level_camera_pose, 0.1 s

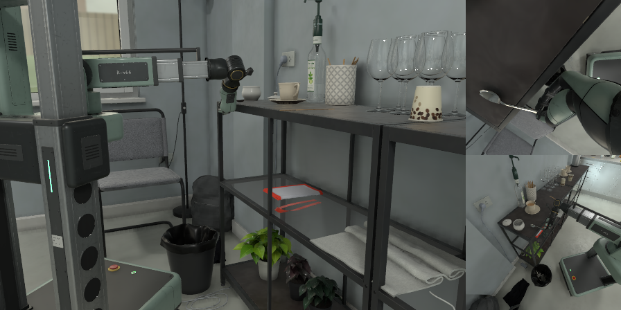R -43 108 1556, -39 17 91, 13 98 -13, 0, tips 15 39 124, 23 51 125, 6 51 125, -10 40 63. Camera 1022, 0 20 98, 100 1 0
R489527639461517591513598487000t500500500i500500500m500500500r500500500

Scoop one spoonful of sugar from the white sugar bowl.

Rt502515494i498492497m499491496r500500497
